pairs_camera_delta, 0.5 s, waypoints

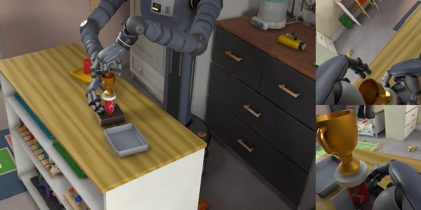R -204 4 1680, 50 86 -6, -63 32 -71, 52, tips 15 13 124, 24 80 125, 6 80 125, -10 40 67, -21 39 60. L -189 -114 1597, -4 85 53, 95 -12 27, 68, tips 15 -6 125, 24 -89 126, 6 -89 126, -10 -40 66, -21 -39 59. Camera 960, 4 -84 -53

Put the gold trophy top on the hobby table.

R: position x=-2 y=+10 z=+7 rotation rx=+1.4 ry=+0.1 rz=+0.3 grip=+5 thumb thumb_x=-7 thumb_y=-5 thumb_z=+0 index index_x=+0 index_y=+1 index_z=+0 middle middle_x=-1 middle_y=+3 middle_z=+0 ring ring_x=+0 ring_y=+0 ring_z=+0 little little_x=+0 little_y=+0 little_z=+0 | L: position x=+3 y=+6 z=-6 rotation rx=+0.2 ry=-0.1 rz=-0.2 grip=-9 thumb thumb_x=+0 thumb_y=-5 thumb_z=-1 index index_x=+0 index_y=+6 index_z=-1 middle middle_x=+0 middle_y=+7 middle_z=-1 ring ring_x=+0 ring_y=-1 ring_z=+0 little little_x=+0 little_y=+0 little_z=+0
